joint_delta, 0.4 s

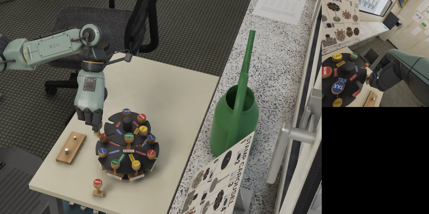R joints -19 8 109 -39 -110 72, 534 29 930, 0 1 -100, 36 -93 -1, 11, tips 20 35 149, 21 75 150, 8 54 76, -14 51 67. Torso joints 725. Camera 1156 -827 2032, -31 64 -70, 88 47 4

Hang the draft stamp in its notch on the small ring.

R543545433499524506489t501509498i501491498m500499501r500499501
